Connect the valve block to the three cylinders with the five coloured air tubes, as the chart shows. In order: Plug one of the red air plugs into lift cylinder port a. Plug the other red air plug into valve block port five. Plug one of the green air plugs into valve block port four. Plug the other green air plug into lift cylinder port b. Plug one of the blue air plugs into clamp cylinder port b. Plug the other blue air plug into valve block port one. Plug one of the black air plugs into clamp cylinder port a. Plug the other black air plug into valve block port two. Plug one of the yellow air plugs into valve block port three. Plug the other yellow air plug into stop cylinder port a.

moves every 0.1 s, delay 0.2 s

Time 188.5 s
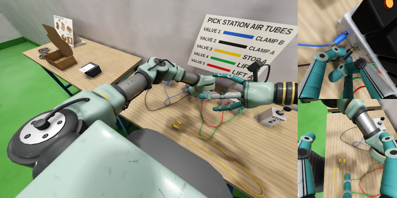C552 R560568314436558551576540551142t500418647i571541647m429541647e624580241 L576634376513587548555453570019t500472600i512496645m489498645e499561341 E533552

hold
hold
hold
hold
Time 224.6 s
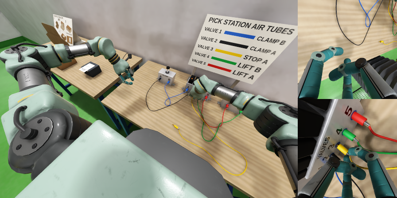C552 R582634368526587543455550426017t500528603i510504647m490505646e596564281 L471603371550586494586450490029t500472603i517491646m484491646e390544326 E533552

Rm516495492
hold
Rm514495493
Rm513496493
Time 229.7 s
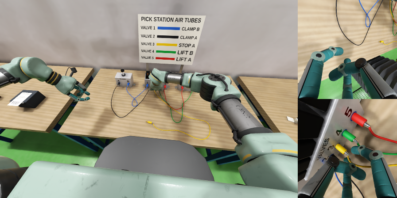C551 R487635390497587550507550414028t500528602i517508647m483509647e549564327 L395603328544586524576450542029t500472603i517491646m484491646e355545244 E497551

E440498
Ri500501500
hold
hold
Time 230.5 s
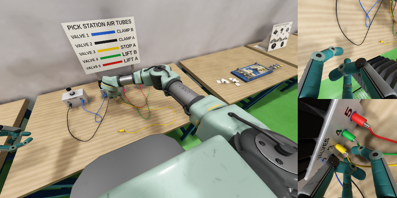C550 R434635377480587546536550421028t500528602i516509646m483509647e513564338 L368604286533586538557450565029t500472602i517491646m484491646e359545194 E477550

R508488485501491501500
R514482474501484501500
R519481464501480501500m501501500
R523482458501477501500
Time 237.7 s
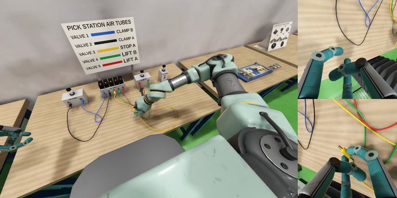C550 R478630337447585509583553485019t500528600i512501645m488501645e573554343 L367604286533586538557450565029t500472602i517491646m484491646e358545195 E477550

R515495516500506500500
R529491533500512500500
R542490548500516500500
R545492551500517499500e534488487
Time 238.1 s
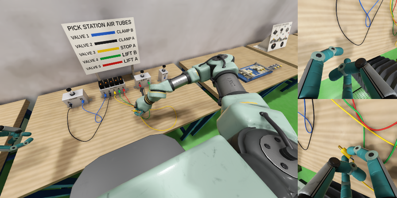C550 R479630338448585509583553484019t500528600i512501645m488501645e574554343 L367604286533586538557450565029t500472603i517491646m484491646e359545195 E477550

R545495551500517499500e530491487
R544496552500517499500e525493488
R543497552500517500500e521494489
R543497552500517500500
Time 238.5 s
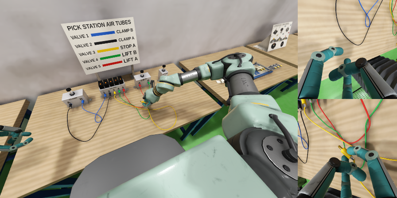C550 R492627355451585519579553469019t500528600i512501645m488501645e586550339 L367604286533586538557450565029t500472603i517491646m484491646e358545195 E477550

R543499552500518499500
R543500552500518499500
R542501552500518499500
R542502552500518500500
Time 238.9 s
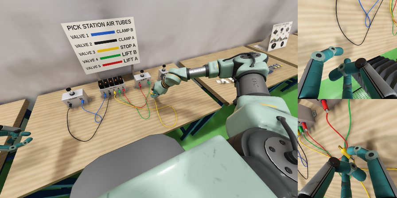C550 R508626376457586529570552451019t500528600i512501645m488501645e595549334 L367604286533586538557450565029t500472602i517491646m484491646e359545195 E477550

R541503553500518499500
R541505554500518499500e493503504
R540507554500519499500e487504508
R537509553500519500500
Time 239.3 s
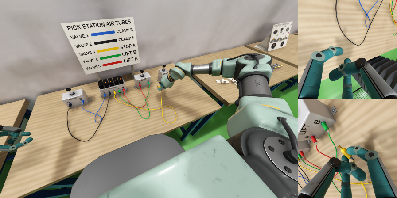C550 R522627394465586537559551437019t500528600i512501645m488501645e595550334 L367604286533586538557450565029t500472603i517491646m484491646e358545195 E477550

R531511549500519500500
R525512542500518499500
R515511530500514499500
R508509518500510499500
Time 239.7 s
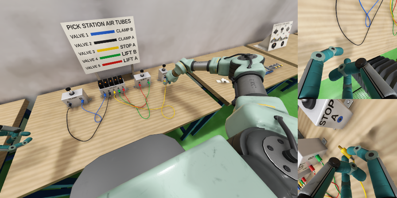C550 R533630411473586542546550427019t500528600i512501645m488501645e591551336 L367603286533586538557450565029t500472602i517491646m484491646e359545194 E477550

R502505508
hold
hold
hold
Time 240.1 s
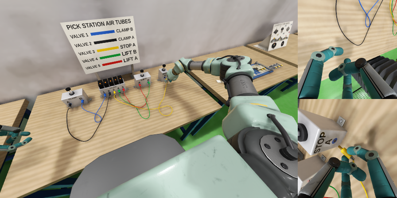C550 R537634419479587545536550421019t500528600i512501645m488501645e585554338 L367603286533586538557450565029t500472603i517491646m484491646e359545194 E477550

hold
hold
hold
hold
R500499498
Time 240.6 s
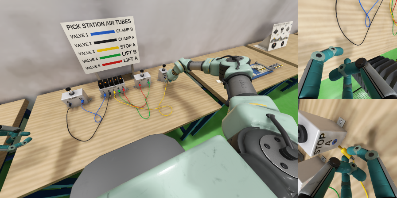C550 R537634419479587545536550421019t500528600i512501645m488501645e585554339 L367603286533586538557450565029t500472603i517491646m484491646e359545194 E477550

hold
hold
hold
hold
R500499502
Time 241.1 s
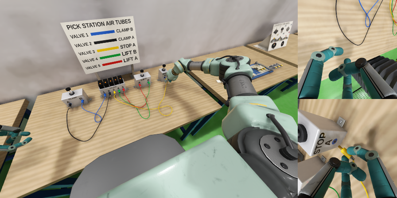C550 R537634419479587545536550421019t500528600i512501645m488501645e585554339 L367603286533586538557450565029t500472602i517491646m484491646e359545194 E477550

R499499506
R498499507500499500500
R499499507
R499499505
R499498504
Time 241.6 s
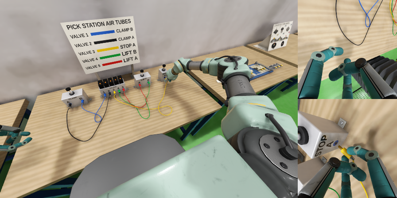C550 R536634421479587545536550421019t500528600i512501645m488501645e583555340 L367603286533586538557450565029t500472603i517491646m484491646e359545194 E477550

R498498504
R498498504
hold
hold
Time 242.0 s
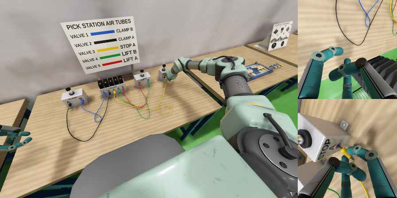C550 R535634423479587545536550421019t500528600i512501645m488501645e581555340 L367603286533586538557450565029t500472603i517491646m484491646e359545194 E477550

R500498500
hold
hold
R500499501
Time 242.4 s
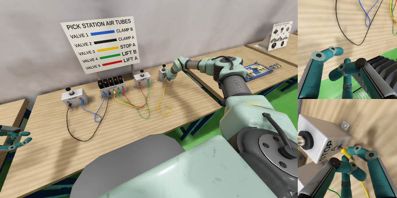C550 R535634424479587545536550421019t500528600i512501645m488501646e580556341 L367603286533586538557450565029t500472602i517491646m484491646e359545194 E477550

R499499502500500501500
R500499503497500507500
R501498503495500512500
R500498502498500506500
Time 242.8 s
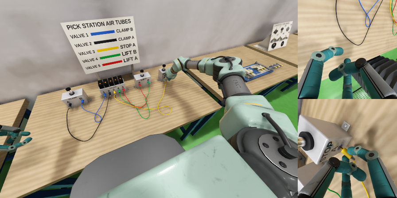C550 R535634425478587544536549421019t500528600i512502645m488502646e580556341 L367603286533586538557450565029t500472603i517491646m484491646e359545195 E477550

R498499501503500494500
R496499500508500484500
R495498501509500482500
R497497502504500492500
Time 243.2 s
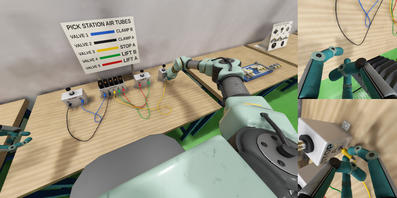C550 R535634425479587545536549421019t500528600i512503645m488503646e579556341 L367603287533586538557450565029t500472602i517491646m484491646e358545195 E477550

R500498502498500504500
R502497502496500509500
hold
hold
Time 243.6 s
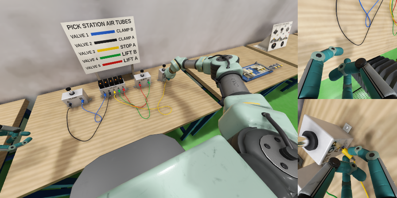C550 R535634426482587546537549421019t500528600i512503645m488503646e578555342 L367603287533586538557450565029t500472603i517491646m484491646e359545195 E477550

R500499500500500501500
hold
hold
hold
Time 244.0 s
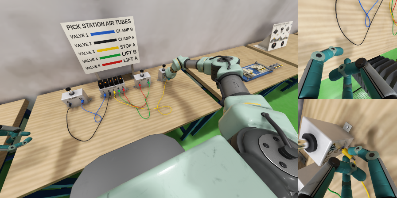C550 R534633426479587545536549421019t500528600i512503645m488503646e578556342 L367603286533586538557450565029t500472602i517491646m484491646e358545195 E477550

Rt500500499i503503499m497503499
Ri507504499m493504499
Ri507504499m493504499
Rt500500501i508504499m492504499
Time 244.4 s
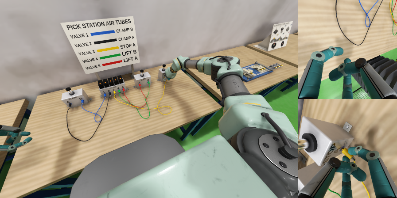C550 R534633426479587545536550421023t500528600i514505645m486505645e578556341 L367603286533586538557450565029t500472603i517491646m484491646e358545195 E477550

Ri503503501m497503501
Rt500500502i499502502m501502502
Rt500500502m503501502
Ri497500501m503500501
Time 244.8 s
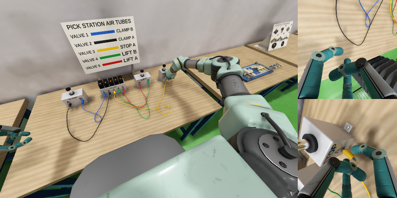C550 R534633426479587545536550421032t500528601i520509645m480509646e578556341 L367603286533586538557450565029t500472603i517491646m484491646e359545194 E477550

Rm502500500
hold
hold
R503499494e501497499
R505500489501501500500e507495497
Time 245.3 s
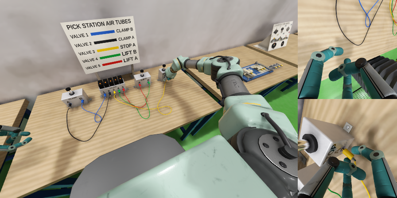C550 R534634426479587545536550421029t500528602i517509646m483509647e578556341 L367603286533586538557450565029t500472602i517491646m484491646e359545194 E477550

R506499487e509494497
R504500489
hold
hold
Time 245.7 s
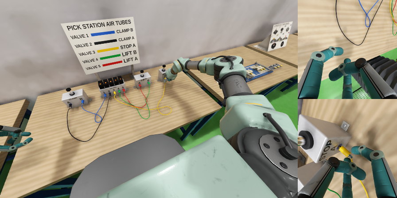C550 R536635423480586546536550421029t500528602i517509646m483509647e581555340 L367604286533586538557450565029t500472603i517491646m484491646e359545194 E477550

hold
hold
hold
hold
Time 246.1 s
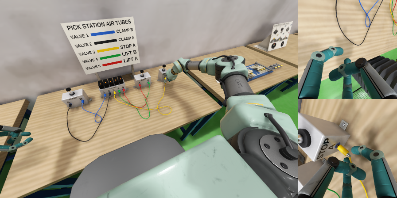C550 R536635422480586546536550421028t500528602i517509646m483509646e582554340 L367604286533586538557450565029t500472603i517491646m484491646e359545194 E477550

hold
R501498498
hold
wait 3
Ri492496501m508496501
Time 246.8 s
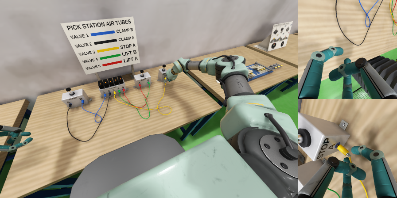C550 R536635422480586546536550421028t500528602i517509646m483509646e582554340 L367604286533586538557450565029t500472602i517491646m484491646e359545194 E477550

Ri490495499m511495498
Ri489494497m512494497
Ri489494495m510495495
Ri486493492
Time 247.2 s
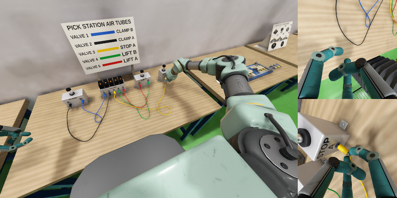C550 R536635422480587546536550421019t500528602i511506647m489505647e582554340 L367604286533586538557450565029t500472603i517491646m484491646e359545194 E477550

Ri485494492
Rm511496495
Ri487495493m515496493
Rm517497492
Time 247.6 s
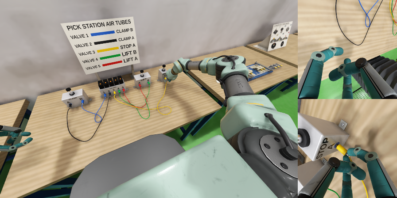C550 R536635422480587546536550421016t500528602i508503645m490503646e582554340 L367604286533586538557450565029t500472603i517491646m484491646e358545194 E477550

Rm518498491
Rm519499489
R500498500m520499489
hold
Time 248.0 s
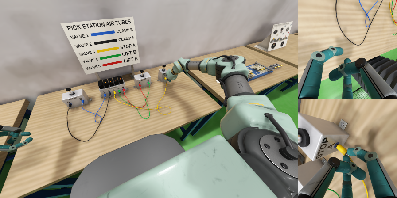C550 R536635422480587546535550421015t500528602i509503646m492503645e582554340 L367604286533586538557450565029t500472602i517491646m484491646e359545194 E477550

hold
hold
R499498502
R497497506500500501500
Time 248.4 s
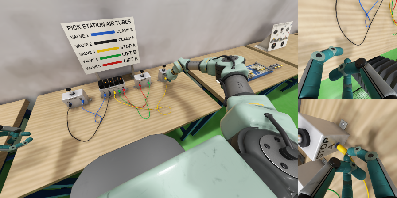C550 R536635422480587546536550421015t500528602i510503646m493504645e582554340 L367604286533586538557450565029t500472603i517491646m484491646e359545194 E477550

R495497508
R494496510
R494497511m507490495
R494497512500500501500m508484493
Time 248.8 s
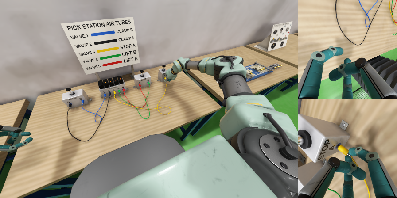C550 R535634424480587545535550420018t500528602i511507647m494509645e580555341 L367603287533586538557450565029t500472602i517491646m484491646e358545195 E477550

R495497512498500507500m507481492
R496497512496500512500t500500498m508480491
R496497509499500506500m510483491
R495496507505499494500m510482491
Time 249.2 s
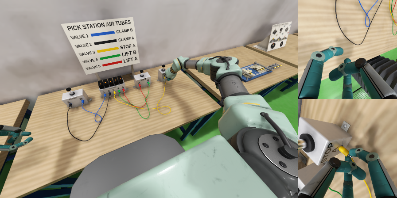C550 R535635426475587542532548418019t500528602i509508646m491508646e577558342 L367604287533586538557450565029t500472603i517491646m484491646e358545196 E477550

R493496506510499484500
R492496506510499482500
R493496507506499493500
R496496507500500506500
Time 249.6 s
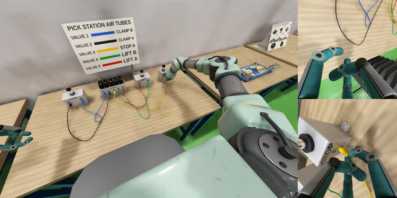C550 R534635426485587546538548421019t500528600i508508646m491508646e575555344 L367603287533586538557450565029t500472603i517491646m484491646e358545196 E477550

R499497504498500511500
R501498500
R502498496
R502499493
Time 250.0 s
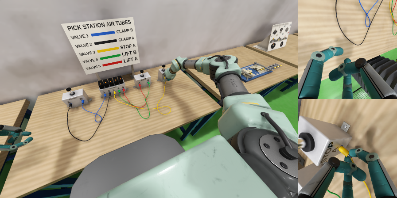C550 R535635426481587545535548420018t500528600i508508646m490507646e576555343 L367604287533586538557450565029t500472603i517491646m484491646e358545196 E477550

R502498494
R501497494t500500499
R501496496i487498494m510489492
Rt500500501m510488492
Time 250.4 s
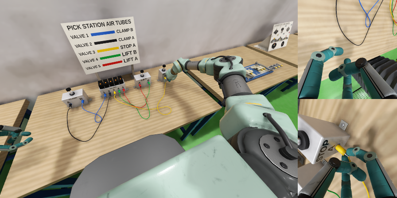C550 R536636422480587545535549420015t500528600i508500645m490499645e581555340 L367604286533586538557450565029t500472603i517491646m484491646e359545194 E477550

Ri487500494
Rt500500502i488501494m511488491
Rt500500502
Ri508505501m497500498
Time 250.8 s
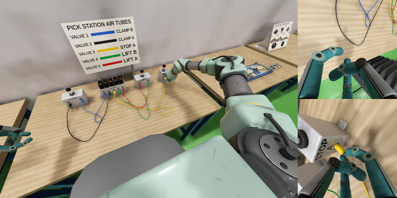C550 R536636422480587545535550421015t500528601i507499645m489496645e581555340 L367603286533586538557450565029t500472602i517491646m484491646e358545194 E477550

Ri508504500m493505500
Rt500500498i508504500m494506500
Ri509504500m494507500
Ri506505502m496509502
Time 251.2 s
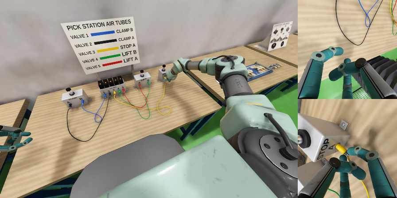C550 R536635422479587546535550421022t500528602i513503645m485498644e582554340 L367604286533586538557450565029t500472603i517491646m484491646e359545194 E477550

Ri502505502m499508502
hold
Rt500500501
Ri499501500m501502501
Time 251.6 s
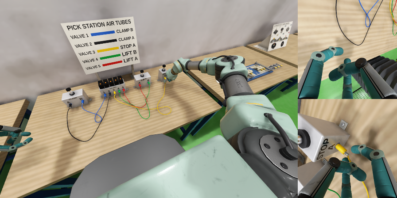C550 R536635422480587546535550421029t500528600i518509647m482507646e582554340 L367604286533586538557450565029t500472602i517491646m484491646e359545194 E477550

Rt500500502m501502501
Ri499500500
hold
hold
